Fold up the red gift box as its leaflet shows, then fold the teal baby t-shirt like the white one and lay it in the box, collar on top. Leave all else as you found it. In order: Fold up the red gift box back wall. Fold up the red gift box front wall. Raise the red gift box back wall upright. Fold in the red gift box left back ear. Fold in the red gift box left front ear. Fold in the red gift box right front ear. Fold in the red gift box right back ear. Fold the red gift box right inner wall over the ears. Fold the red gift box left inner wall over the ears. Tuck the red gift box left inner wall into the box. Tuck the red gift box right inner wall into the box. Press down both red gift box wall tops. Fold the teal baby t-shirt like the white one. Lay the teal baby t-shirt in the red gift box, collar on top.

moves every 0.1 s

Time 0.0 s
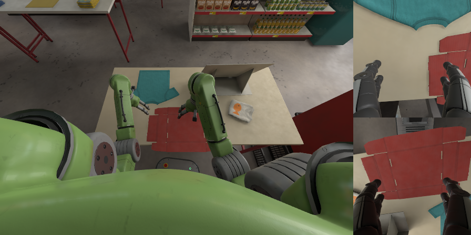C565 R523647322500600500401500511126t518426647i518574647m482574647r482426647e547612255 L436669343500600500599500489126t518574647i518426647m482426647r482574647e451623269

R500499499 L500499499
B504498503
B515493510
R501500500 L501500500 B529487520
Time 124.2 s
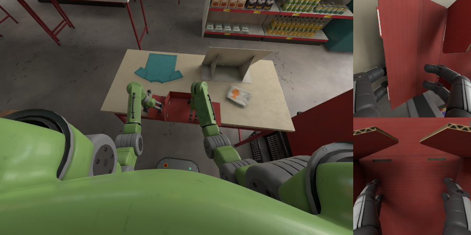C565 R531690353500600500490500401126t519426647i518575647m482575647r482426647e546632277 L463689354530595499595470489043t518529631i518471630m482471631r482529630e452626277

Rt499503501i500499501 L505499521498500504500
Ri500499500m500496501 L503499516499499503500
R501511493 L502499510
Rt500502500 L501499505
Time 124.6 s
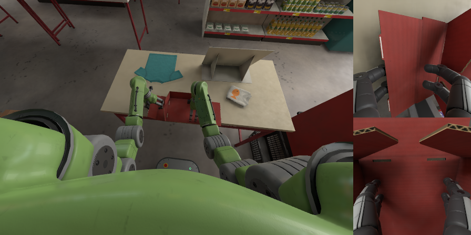C565 R531690353500600500489500401126t518426647i518574646m482575646r482426647e546632277 L464689360527596497596473490042t518529631i518471630m482471631r482529630e452624285

Rm500496502 Li500501500
Ri500499501
hold
Rm500495502 L501496499
L501489499
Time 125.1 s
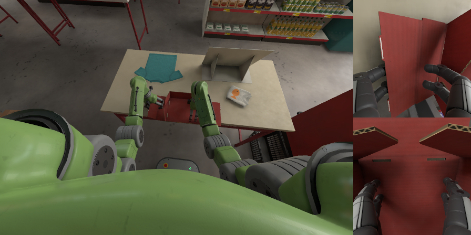C565 R531690353500600500490500401126t518425646i518574647m482574647r482426646e546632277 L464689360527596497596473490042t518529631i518471631m482471631r482529630e452624285

Rt500503502m500495501r500505502 L502483499
Ri500499500e501503495 L504479499500501500500e501497501
Rt500504502 L507477499500501499500i500500499
L510476499
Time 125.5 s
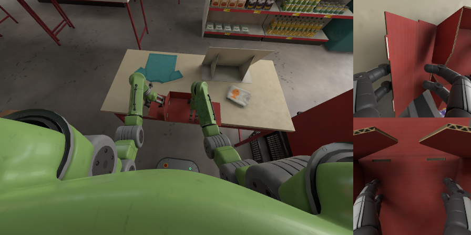C565 R531690353500600500490500401126t518425647i518574646m482574646r482425646e546632277 L466681360527596497596473490042t518530631i518471631m482471631r482529630e452622285

Rr500506502 L513477499499500499500
L515479498499500498500m500500499
L517480498
Ri500498501m500495502 L518481498500500499500
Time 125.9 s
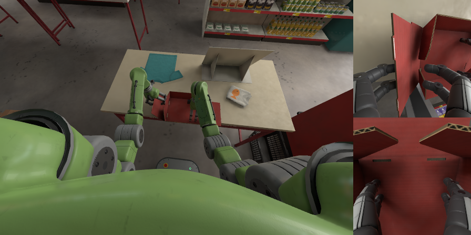C565 R531690353500600500490500401126t519426647i518574646m482574646r482426646e546632277 L471673360529596497595471490043t518530631i518470630m482470631r482529630e454619285

Rm500495503 L519483497500500499500
L521486497500500498500
L522488497i500502500
L523490497499500498500m500501500
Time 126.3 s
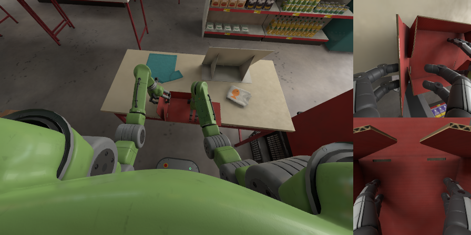C565 R531690353500600500490500401126t519426647i518574646m482575647r482426646e546632277 L480667359531595497594469490043t518530631i518470630m482470630r482529630e456617284

L523492497m500502500
Rt499503501 L523495497
Rm500494502 L522497497500500499500
L520499498500500498500
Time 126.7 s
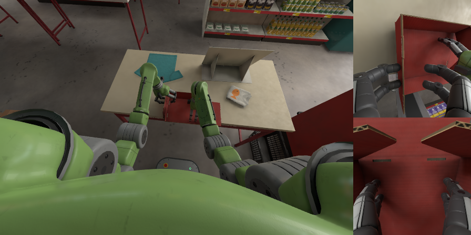C565 R531690353500600500489500401126t518426647i518574646m482575647r482426646e546632277 L489665358532595496594467490043t518530631i518471631m482471631r482529630e458615284

Re501503495 L515500498e503504501
Rt500503501i500498501 L508500499
hold
hold
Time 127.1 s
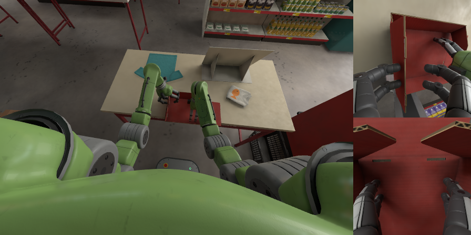C565 R531690353500600500489500401126t518425646i518574646m482574647r482426646e546632277 L492664357534594496594466490043t518530631i518471631m482471631r482529630e459616284

Rm500494502 Li500502499
Rr500506503 L502500499
Rt500504501 L505501499
L508502499
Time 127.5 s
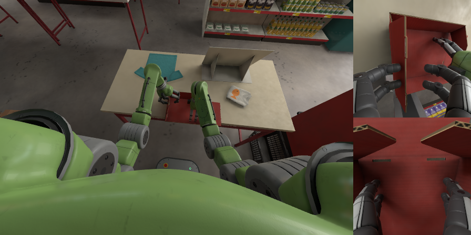C565 R531690353500600500490500401126t518426646i518574646m482574646r482426647e546632277 L494665357534594496594466490042t518530631i518471630m482471630r482529630e459616284

L509503499
Rm500494502 L509505499500500501500i500501500
L508506499
Ri500498501 L507506499500500502500
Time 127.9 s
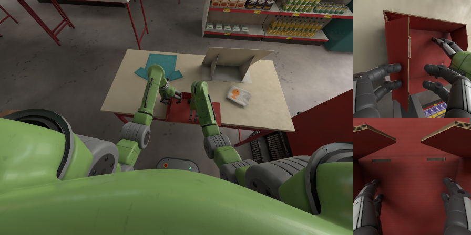C565 R531690353500600500490500401126t518426646i518574647m482574646r482425647e546632277 L497666357533594496594467490042t518530631i518472630m482472630r482529630e460617285

L506506499i500500501
Rr500507502 L504505499500500501500m500500501
Rt500503502 Li500499501
hold
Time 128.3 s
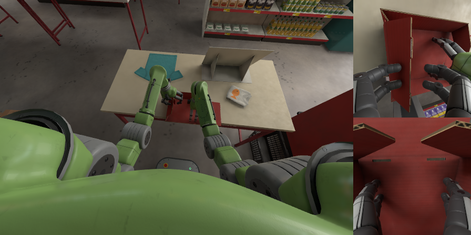C565 R531690353500600500490500401126t518426647i518574647m482574646r482426647e546632277 L498667357531595497594469490042t518530631i518472630m482472630r482529630e461617285

L501502499i500499501m500499501
Li500499501
L500502499500500498500t500494500m500500501r500495501
L498502499499500494500t500488500r500489500
Rt500503501 L497502500499500491500t500496500i500501500m500501500r500497500
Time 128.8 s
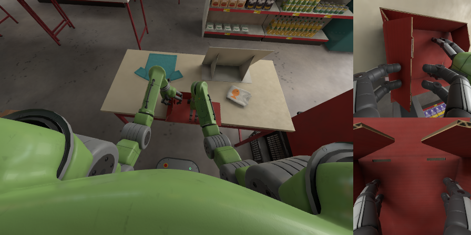C565 R531690353500600500490500401126t518426647i518574647m482574646r482426647e545632277 L497668357534594496593466490037t518524631i518471631m482471630r482525631e460617285

L496501500499500490500t500501498i500506498m500506498r500498498
Ri500498502 L496501500499500490500
Rm500494503 L496501500499500490500t500500499i500507499m500506499r500498499
L497501500499500490500t500498500
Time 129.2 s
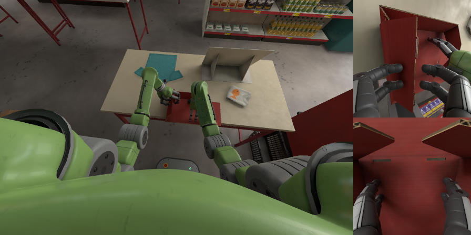C565 R532690353500600500490500401126t518426647i518574647m482574646r482426647e546631277 L496668357546588495588453491033t518524629i518475629m482476629r482523629e458618284

Ri500498501 L497502500499500492500i500505500m500504500r500498500
Rt500502500 L498502500499500495500t500497500m500504500r500497500
R501510494i500498500m500494502 Lt500497499i500505499m500504499r500496499
Rr500506502 L501500499500500499500t500496499i500505499m500505499r500495499
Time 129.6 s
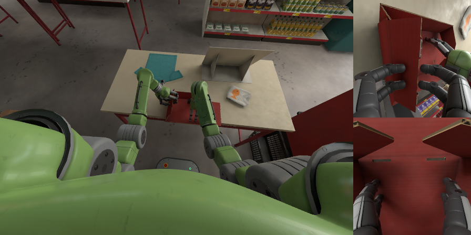C565 R531690353500600500490500401126t518426646i518574647m482574647r482426647e546631277 L495668357553584494584446491025t518521629i518480629m482480628r482520629e456619284

Rr500506502 Lt500496499i500506499m500506499r500495499
R501510494 Lt500496500i500507499m500506499r500495499
Lt500495499i500507498m500507499r500493498
Lt500495499i500508498m500507499r500492497
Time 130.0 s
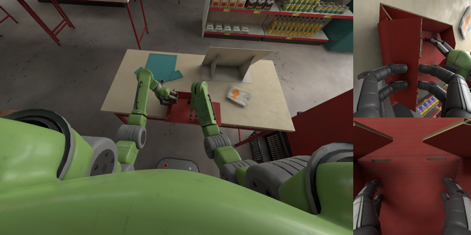C565 R531690353500600500490500401126t518426646i518574647m482574647r482426646e546632277 L495668357554584494584446491017t518517629i518484628m482485627r482517629e456619284

Lt500494498i500508498m500507498r500490496
Ri500499500 Lt500493497i500507499m500509498r500489495
R501511494m500495501 Lt500492497i500507499m500509498r500489495
Lt500493497i500505500m500506500r500490496
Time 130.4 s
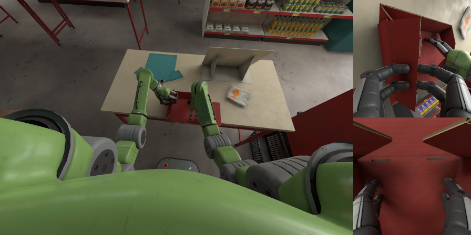C565 R531690353500600500490500401126t518425646i518574646m482574647r482426646e546632277 L495667357553584495584446491012t518515630i518487627m482488626r482515629e456619284

Rt500503502 Lt500495498i500504501m500503501r500492497
Lt500496498i500502502m500501502r500494497
Rt500504502m500495502r500507503 Lt500497498i500499502m500499502r500496497
L501504500500500502500t500498499i500498503m500498503r500497498
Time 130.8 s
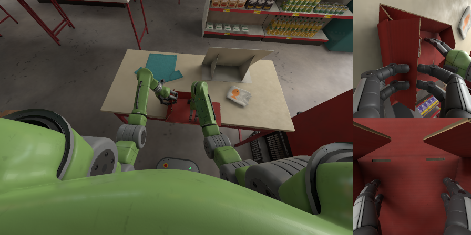C565 R531690353500600500490500401126t518425647i518574646m482574646r482426646e546632277 L495667358553584495584446491012t518516630i518487628m482488627r482516630e456619284

L501504500500500504500t500499499i500497503m500497503r500498498
L501505499500500507500m500496503r500499499
L502506499501500510500t500499499
L503507499501500513500t500499500r500499500
